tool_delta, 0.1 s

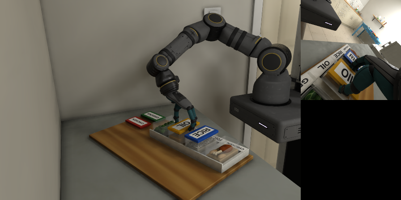R 96 385 817, 1 100 0, 65 -1 -76, 52, tips 12 6 105, 18 70 105, 3 71 105. Base. Camera 467, -2 34 94, 100 5 0

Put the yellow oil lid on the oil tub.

R500499503500500500502t500499500i500501500m500501500
